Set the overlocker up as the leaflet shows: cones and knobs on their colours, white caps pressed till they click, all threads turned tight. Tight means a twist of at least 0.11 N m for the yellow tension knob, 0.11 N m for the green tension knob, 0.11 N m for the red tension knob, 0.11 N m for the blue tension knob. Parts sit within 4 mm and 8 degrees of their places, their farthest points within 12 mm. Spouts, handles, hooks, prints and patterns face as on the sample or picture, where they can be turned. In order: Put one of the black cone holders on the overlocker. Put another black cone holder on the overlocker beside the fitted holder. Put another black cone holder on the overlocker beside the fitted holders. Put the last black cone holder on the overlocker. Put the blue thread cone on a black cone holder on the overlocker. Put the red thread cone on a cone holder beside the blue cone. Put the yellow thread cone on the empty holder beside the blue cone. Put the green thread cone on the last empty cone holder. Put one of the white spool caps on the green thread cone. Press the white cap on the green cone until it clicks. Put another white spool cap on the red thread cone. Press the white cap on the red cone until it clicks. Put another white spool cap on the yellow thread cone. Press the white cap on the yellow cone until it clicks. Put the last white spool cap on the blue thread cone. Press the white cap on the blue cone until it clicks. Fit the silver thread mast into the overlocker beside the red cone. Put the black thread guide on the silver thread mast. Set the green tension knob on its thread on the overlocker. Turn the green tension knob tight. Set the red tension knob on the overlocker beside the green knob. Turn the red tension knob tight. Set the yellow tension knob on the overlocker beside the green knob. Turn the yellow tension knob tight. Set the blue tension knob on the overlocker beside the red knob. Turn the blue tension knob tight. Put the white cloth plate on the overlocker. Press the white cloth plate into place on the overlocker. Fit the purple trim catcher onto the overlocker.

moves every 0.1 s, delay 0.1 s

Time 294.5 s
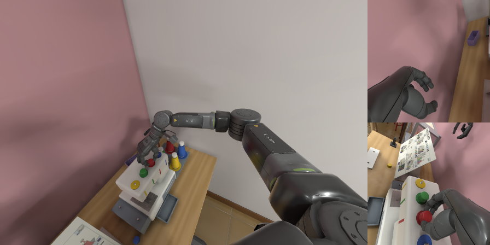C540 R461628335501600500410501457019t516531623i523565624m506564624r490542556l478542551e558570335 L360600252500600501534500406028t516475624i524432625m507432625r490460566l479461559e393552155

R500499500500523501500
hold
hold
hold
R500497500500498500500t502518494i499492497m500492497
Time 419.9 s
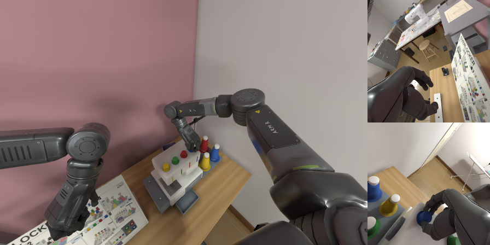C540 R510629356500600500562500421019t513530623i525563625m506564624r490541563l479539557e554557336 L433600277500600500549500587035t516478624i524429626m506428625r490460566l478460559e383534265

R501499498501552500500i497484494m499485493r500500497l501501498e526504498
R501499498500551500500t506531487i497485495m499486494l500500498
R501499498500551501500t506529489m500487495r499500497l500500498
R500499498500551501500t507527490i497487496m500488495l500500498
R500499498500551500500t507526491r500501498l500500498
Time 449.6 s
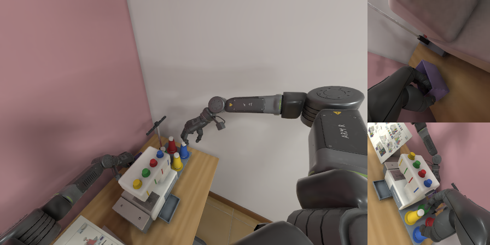C540 R510617356500600500400500491034t514522624i524571626m506571625r490541566l479539560e596546321 L411682361480596518434500425002t515462625i523444625m506445625r490460566l479461560e401606265

Lt500498500i500505500m500500499
Lt501492497i500502499m500503498r500500499l500500499
Lt501487495i499504498m499505497r500500497l500500497
L499498499t502483493i498505497m499507497l501500497
L500489499i498506497r500500497
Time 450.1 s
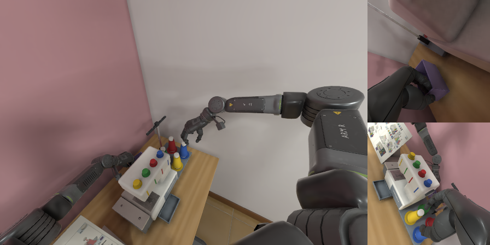C540 R510617356500600500400500491034t514522624i524571626m506571625r490541566l479539560e596546321 L411682361480596517434500425000t515460625i524446626m506446625r490460565l479461559e401605265

L500477499i498507497m500508497r500500497l501499497e486489497
L500463498t501486495e479483495
L500452497i499508497r500500497
L504448493m499509495r500500497l500500498
L507448489501500500500
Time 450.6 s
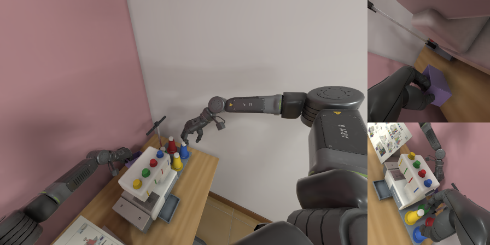C540 R510617356500600500400500491034t514522624i524571626m506571625r490541566l479539560e596546321 L412665361480596518434500425000t515458624i524445625m507445626r491460560l479460555e390597261

L510449485502499500500r500499497l500500498
L512450482502498499500
L513451482502498499500
L513451481r499499499l500499499
L514451480502499500500e486482491
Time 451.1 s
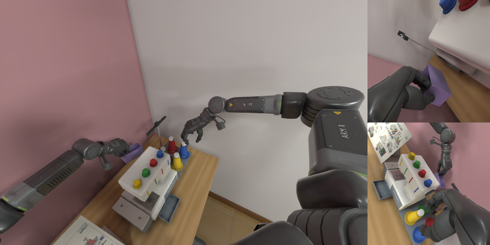C540 R510617356500600500400500491034t514522624i524571626m506571625r490541566l479539560e596546321 L417641354480596520436503424000t515458624i524445625m506445626r491459557l479460552e381591254

L515452479502498500500
L518455475502498499500r500499499l500499499
L520458472503498499500
L522462469503497500500
L524466466504497500500
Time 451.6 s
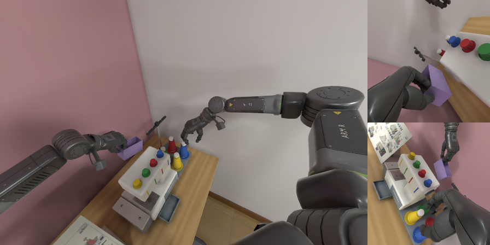C540 R510617356500600500400500491034t514522624i524571626m506571625r490541566l479539560e596546321 L427614340479595525439507421000t515458624i524445625m506445626r490458556l478458551e374582248

L526473463504497499500
L526479462504497499500
L521486469503498500500
L516491478502498500500
L508495489
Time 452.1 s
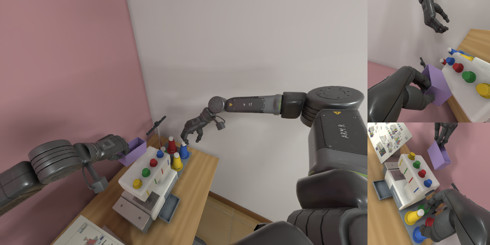C540 R510617356500600500400500491034t514522624i524571626m506571625r490541566l479539560e596546322 L439602322478593530443513419000t515458624i524445625m506445626r490458556l478458551e373581246

hold
hold
hold
hold
hold
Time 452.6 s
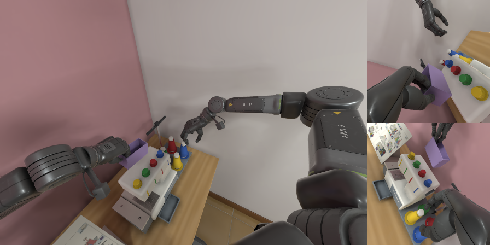C540 R510617356500600500400500491034t514522624i524571626m506571625r490541566l479539560e596546321 L441602321478593530443513419000t515458624i524445625m506445626r490458556l478458551e373581247

L501499498
Lt502487495i498508497m499510495r500499500
L500500499
hold
L500499499
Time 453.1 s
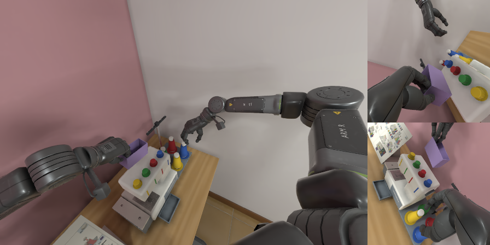C540 R510617356500600500400500491034t514522624i524571626m506571625r490541566l479539560e596546322 L441602321478593530443513419000t515459624i524445625m506445626r490457556l478458551e373581247

hold
B497497500
B488489500
B477478500
B468469499
B465467499
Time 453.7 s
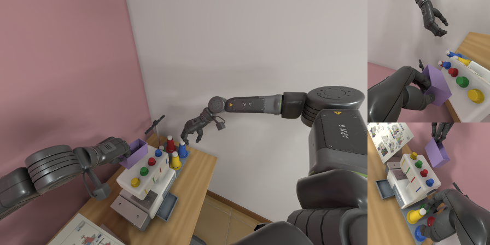C540 R511618355501600500400501491034t514522624i524571626m506571625r490541566l479539560e600546320 L442603320479593530444513418000t515459624i524445625m506445626r490457556l478458551e376581245

B468470499
B478479500
B491490500
hold
hold
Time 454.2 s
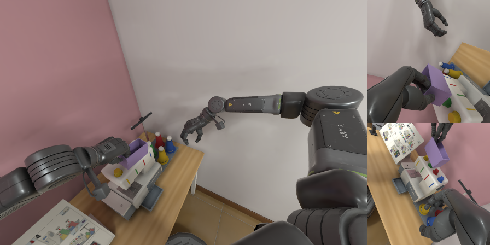C540 R508617357499600500400499491034t514522624i524571626m506571625r490541566l479539560e592546324 L439601321478593530443513419000t515459624i524445625m506445626r490457556l478458551e369581247

hold
hold
hold
hold
hold
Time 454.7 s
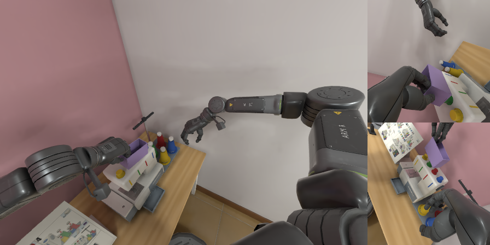C540 R510617356500600500400500491034t514522624i524571626m506571625r490541566l479539560e596546321 L441602320478593530443513419000t515459624i524445625m506445626r490457556l478458551e373581247

hold
hold
L500490498
L502484495501500500500
L506495490502499500500
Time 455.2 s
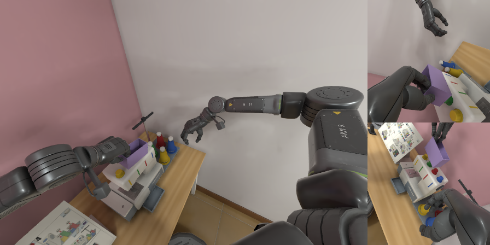C540 R510617356500600500400500491034t514522624i524571626m506571625r490541566l479539560e597546321 L441600320478593530443513419000t515459624i524445625m506445626r490457556l478458551e373580248

L509512486503499500500
L511529482503499500500
L513539479504498500500
L513545478504498500500
L513546480504498500500
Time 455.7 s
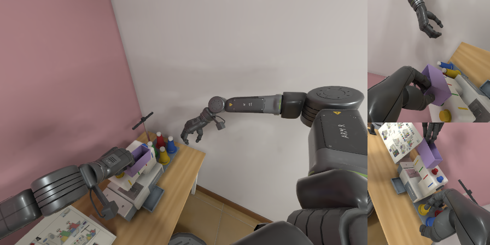C540 R510617356500600500400500491034t514522624i524571626m506571625r490541566l479539560e596546322 L446610313477591534445517418000t515459624i524445625m506445626r490457556l478458551e374588243

L511548484503499500500
L509548487503499500500e508523477
L506550488
L505549490502499500500
L505550491502499500500
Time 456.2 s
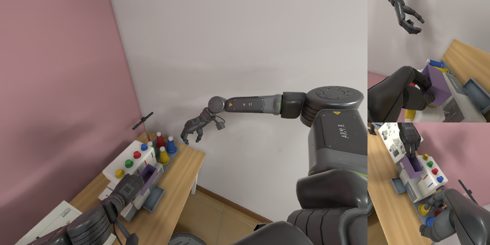C540 R510617356500600500400500491034t514522624i524571626m506571625r490541566l479539560e596546322 L451636306477590538447521418000t515459624i524446625m506445626r490457556l478458551e379603231

R500499499 L505550492502500500500
L503549495e511515487
L501547498501500500500e510513492
L500537499
L500524499
